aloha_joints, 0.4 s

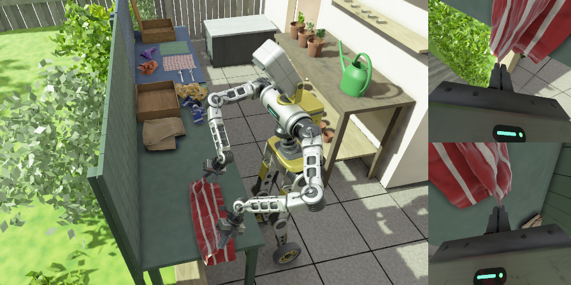R joints 93 -4 -125 86 70 -80 22, 463 -31 903, 41 -39 -83, 86 -15 49, 2. L joints 71 62 -96 95 42 -55 -41, 534 381 903, 52 22 -82, -85 14 -50, 2. Torso joints 481. Base. Camera 778 1028 2112, -25 -71 -66, -94 35 -3
[1.242, 1.085, -1.667, 1.666, 0.741, -0.962, -0.721, 0.02, 1.617, -0.062, -2.177, 1.504, 1.225, -1.402, 0.386, 0.02, 0.481, 0.000, 0.000, 0.000]

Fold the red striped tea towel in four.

[1.145, 1.142, -1.675, 1.736, 0.545, -0.885, -0.553, 0.00, 1.561, -0.108, -2.222, 1.545, 1.130, -1.439, 0.536, 0.00, 0.481, 0.000, 0.000, 0.000]
